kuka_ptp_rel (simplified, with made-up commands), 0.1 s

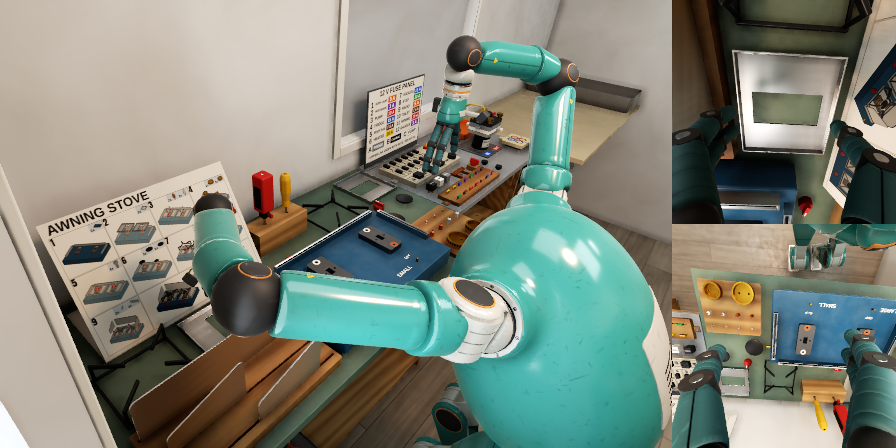R joints 22 137 52 114 -34 98 150, 310 -205 322, 0 0 -100, 0 100 0, 126, tips 0 -75 146, 12 74 147, -12 74 147. L joints 128 78 -99 93 -74 79 32, 560 291 78, 1 0 -100, 99 -13 1, 104, tips 0 61 146, 12 -60 147, -12 -59 147. Torso joints 348. Base. Camera 6 748 752, 44 -71 -55, -83 -56 5

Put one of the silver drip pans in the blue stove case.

L: PTP_REL {A1 -0.65, A2 -0.34, A3 -0.07, A4 0.04, A5 -0.35, A6 -0.71, A7 0.25}
L: GRIP(104.1)
